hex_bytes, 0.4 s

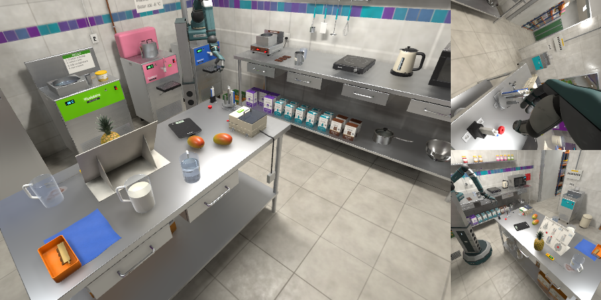R -93 678 2003, -28 90 -33, 75 -1 -66, 27, tips 15 25 125, 21 68 125, 4 68 125. Base. Camera 1823, -3 59 81, 100 5 0

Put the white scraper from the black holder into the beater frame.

7F87F6801800800800B668008008008008008008008008005B37F08B4
